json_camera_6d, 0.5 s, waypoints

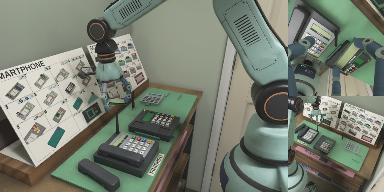R -111 18 789, 8 90 42, 27 -43 86, 80, tips 0 -52 147, 39 24 148, -40 24 148. Base. Camera 526, 2 -91 -41
{"arm": {"position": [-0.111, 0.018, 0.789], "rotation": [-0.958, -0.050, 0.281, 0.275, -0.428, 0.861], "gripper": 0.080, "thumb": [0.000, -0.052, 0.147], "index": [0.039, 0.024, 0.148], "middle": [-0.040, 0.024, 0.148]}, "base": [0.000, 0.000, 0.000]}

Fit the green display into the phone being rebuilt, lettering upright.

{"arm": {"position": [-0.063, 0.000, 0.854], "rotation": [-0.509, -0.418, 0.752, 0.860, -0.215, 0.462], "gripper": 0.064, "thumb": [0.000, -0.052, 0.147], "index": [0.027, 0.022, 0.146], "middle": [-0.028, 0.022, 0.146]}, "base": [0.000, 0.000, 0.000]}
